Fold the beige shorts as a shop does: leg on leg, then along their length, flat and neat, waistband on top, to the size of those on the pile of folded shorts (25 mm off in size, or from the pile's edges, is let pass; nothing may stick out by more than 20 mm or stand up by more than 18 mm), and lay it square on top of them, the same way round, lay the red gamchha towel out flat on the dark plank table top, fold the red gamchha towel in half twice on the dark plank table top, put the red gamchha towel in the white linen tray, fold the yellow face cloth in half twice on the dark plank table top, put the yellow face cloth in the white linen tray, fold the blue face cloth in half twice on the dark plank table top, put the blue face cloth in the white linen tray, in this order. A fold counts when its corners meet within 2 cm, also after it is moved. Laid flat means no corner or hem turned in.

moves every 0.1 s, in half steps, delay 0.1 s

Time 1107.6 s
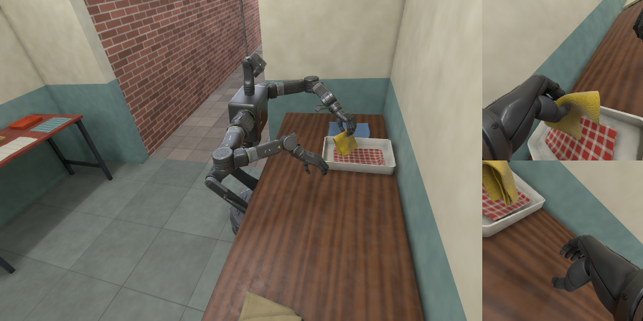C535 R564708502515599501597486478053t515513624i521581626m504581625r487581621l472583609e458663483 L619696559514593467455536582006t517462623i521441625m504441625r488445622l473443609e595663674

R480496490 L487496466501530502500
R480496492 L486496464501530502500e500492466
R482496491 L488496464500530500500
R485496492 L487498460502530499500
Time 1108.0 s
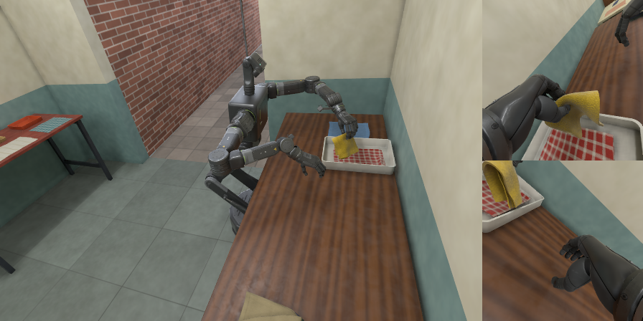C535 R560707499515599501597486478053t515513624i521581626m504581625r487581621l472583609e454666485 L616695552507594465473535590006t517462623i521440625m504441625r488446621l473443609e595662669

R485498492 L485500461502530499500
R486498494 L485498459500530500500t499485495
R486496494 L485498461500532500500
R488496495 L487496460500532500500
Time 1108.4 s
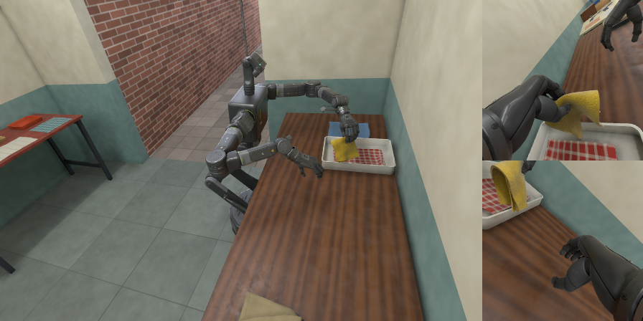C535 R558707497515599501597486478053t515513624i521581626m504581625r487581621l472583609e450668486 L613696543500594466491534594005t518461624i521440625m504441625r488446622l473443609e594665659

R491496497e489512506 L487498460500532500500m501505498
R491498497e491512505 L486500458500530500500i499509497
R491498499e491514505 L485504461500530500500l500501500
R493496498e493508504 L485506459499530498500e470496415
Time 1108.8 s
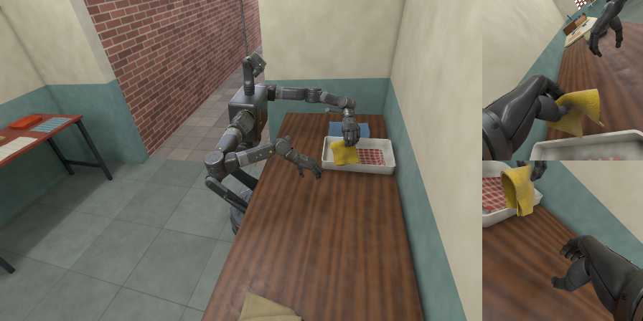C535 R556707496514599501597486478053t515513624i521581626m504581625r487581621l472583609e448670487 L611696535492594467511534593005t518461624i521440625m504441625r488446621l473443609e591669646

R494496500 L486510458499530498500e460484410
L489508466499524498500e460478416
R496498501 L490506476499518498500e463482430
L494502489
